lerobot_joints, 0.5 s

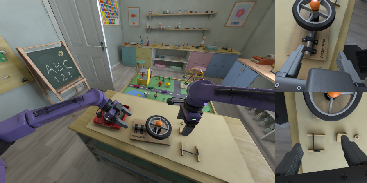R joints 170 44 23 125 -23 -84 166, 391 -242 196, 0 1 -100, 98 -18 0, 80. L joints 99 49 83 106 -29 -68 -38, 458 33 165, -14 -70 -70, -98 20 0, 70. Torso joints 611. Base. Camera 137 -7 601, 80 -4 -60, -5 -100 0
{"right_j1.pos": 170.2, "right_j2.pos": 44.1, "right_j3.pos": 22.5, "right_j4.pos": 125.2, "right_j5.pos": -22.9, "right_j6.pos": -84.1, "right_j7.pos": 166.2, "right_grip.pos": 85, "left_j1.pos": 99.4, "left_j2.pos": 48.9, "left_j3.pos": 82.9, "left_j4.pos": 106.3, "left_j5.pos": -28.9, "left_j6.pos": -67.9, "left_j7.pos": -37.6, "left_grip.pos": 75, "t1.pos": 610.6, "forward.pos": 0.0, "left.pos": 0.0, "turn_left.pos": 0.0}

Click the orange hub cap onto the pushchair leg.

{"right_j1.pos": 169.7, "right_j2.pos": 50.0, "right_j3.pos": 24.3, "right_j4.pos": 126.4, "right_j5.pos": -25.4, "right_j6.pos": -89.6, "right_j7.pos": 170.7, "right_grip.pos": 85, "left_j1.pos": 99.4, "left_j2.pos": 48.9, "left_j3.pos": 82.9, "left_j4.pos": 106.3, "left_j5.pos": -28.9, "left_j6.pos": -67.9, "left_j7.pos": -37.6, "left_grip.pos": 75, "t1.pos": 610.6, "forward.pos": 0.0, "left.pos": 0.0, "turn_left.pos": 0.0}
